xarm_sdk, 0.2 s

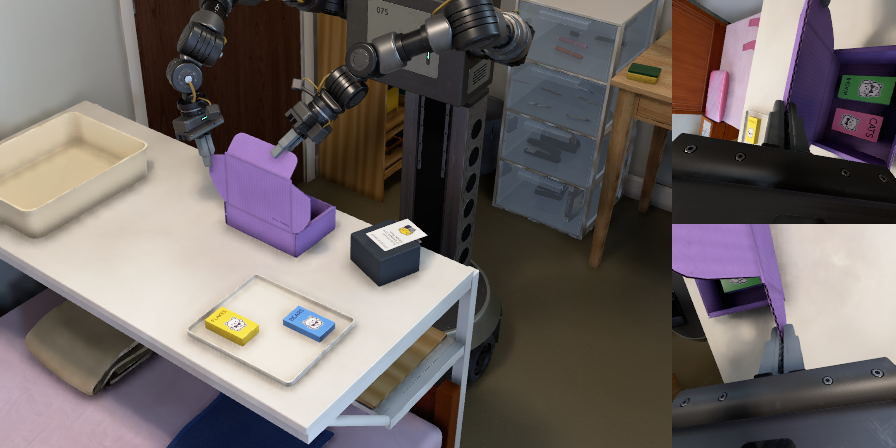R 675 -177 984, 1 27 -96, 100 -3 0, 2. L 649 8 1057, 63 -44 -65, -71 2 -70, 2. Base. Camera 2022 1154 2124, -66 -48 -58, -59 81 0
right.set_servo_cartesian([675.5, -177.3, 984.2, 179.8, -15.8, 88.3])
right.set_gripper_position(19)
left.set_servo_cartesian([649.1, 8.2, 1056.7, -132.6, -17.4, -109.6])
left.set_gripper_position(18)
base.move(0.0, 0.0, 0.0)

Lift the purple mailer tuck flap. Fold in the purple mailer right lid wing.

right.set_servo_cartesian([675.7, -177.5, 984.1, 180.2, -15.8, 88.1])
right.set_gripper_position(24)
left.set_servo_cartesian([641.9, 8.6, 1046.3, -124.6, -14.7, -112.4])
left.set_gripper_position(111)
base.move(-0.1, 0.0, 0.0)
